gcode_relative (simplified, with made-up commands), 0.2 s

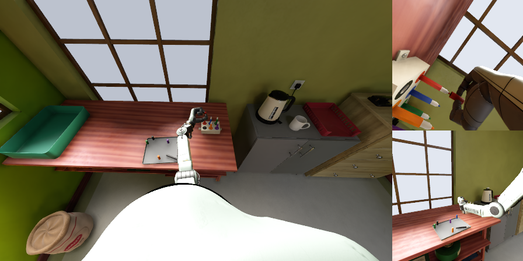R 757 -315 955, 8 -100 0, 99 8 10, 3, tips 23 39 128, 25 69 131, 8 53 78, -13 51 69. Camera 101 -23 1650, 59 -19 -79, -30 -95 0

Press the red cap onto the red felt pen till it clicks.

G91 G1 X-0.2 Y0.0 Z-6.9 A-0.1 B-0.2 C0.0 S0.3
